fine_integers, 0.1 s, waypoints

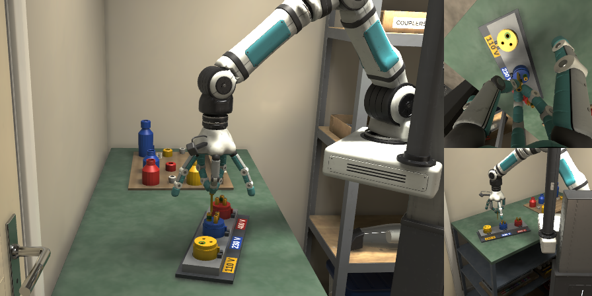R 338 474 170, 0 0 -100, 64 -77 0, 4, tips 0 -9 145, 89 -29 145, 7 9 145, -6 9 146, -89 -29 145. Base. Camera -265 1391 581, 51 -81 -27, -84 -55 4
33798,47380,17003,-29529,-10701,7,429,0,-871,14477,8917,-2887,14548,695,922,14549,-554,853,14576,-8943,-2863,14518,0,0,0

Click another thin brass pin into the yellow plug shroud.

30705,51795,16015,-29417,-10964,-44,2961,0,2340,11574,8937,-2887,14514,-1229,-1808,11799,1429,-1947,11776,-8936,-2852,14525,25,-27,1
